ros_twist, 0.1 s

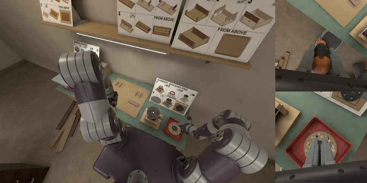R 416 -208 118, 43 36 -82, 64 -77 0, 8. L 251 344 365, 0 1 -100, 41 -91 0, 33. Base. Camera 10 31 972, 55 25 -80, 42 -91 0

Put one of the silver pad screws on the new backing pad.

right_twist: {linear: {x: 0.003, y: 0.024, z: 0.238}, angular: {x: 0.00, y: 0.00, z: 0.00}}
right_gripper: {position: 0.005}
left_twist: {linear: {x: 0.000, y: 0.000, z: 0.000}, angular: {x: 0.00, y: 0.00, z: 0.00}}
left_gripper: {position: 0.000}
cmd_vel: {linear: {x: 0.000, y: 0.000}, angular: {z: 0.00}}
